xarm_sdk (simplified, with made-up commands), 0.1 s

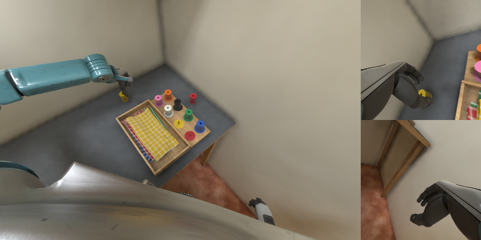R 200 -268 663, 10 0 -100, 100 0 10, 34, tips 15 22 125, 21 71 125, 4 71 126. L 520 391 875, 0 0 -100, -93 -37 0, 49, tips 15 -15 125, 21 -79 125, 4 -79 125. Base. Camera 128 19 1366, 51 15 -85, 27 -96 0
right.set_servo_cartesian([200.5, -268.1, 662.6, 174.4, 0.2, 89.8])
right.set_gripper_position(305)
right.move_thumb(15.2, 22.0, 124.6)
right.move_index(21.3, 71.4, 125.3)
right.move_middle(4.1, 71.4, 125.5)
left.set_servo_cartesian([520.3, 390.8, 875.1, 179.9, -0.2, -68.4])
left.set_gripper_position(434)
left.move_thumb(14.8, -14.9, 124.6)
left.move_index(21.3, -78.8, 125.4)
left.move_middle(4.0, -79.2, 125.1)
base.move(0.0, 0.0, 0.0)

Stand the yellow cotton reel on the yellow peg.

right.set_servo_cartesian([200.6, -268.2, 662.6, 174.4, 0.2, 89.8])
right.set_gripper_position(303)
right.move_thumb(15.6, 22.0, 124.6)
right.move_index(21.2, 71.5, 125.3)
right.move_middle(4.1, 71.5, 125.5)
left.set_servo_cartesian([522.9, 412.5, 872.6, 179.9, -0.2, -68.4])
left.move_thumb(15.0, -15.2, 124.6)
left.move_index(21.2, -78.5, 125.4)
left.move_middle(4.0, -79.3, 125.1)
base.move(-0.1, 0.1, 0.0)
